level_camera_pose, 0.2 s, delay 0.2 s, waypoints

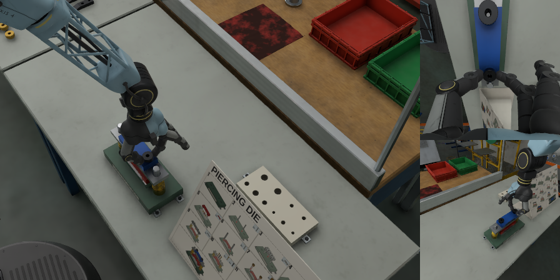R -167 1098 763, 0 100 1, 84 0 55, 24, tips 0 -25 175, 30 100 174, 0 22 177, -30 103 172. Base. Camera 2118, 0 80 59, 100 0 0
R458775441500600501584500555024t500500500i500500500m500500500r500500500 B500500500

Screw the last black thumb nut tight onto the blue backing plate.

R459775441500600500600500509009t500512496i500498501m500485495r500495503
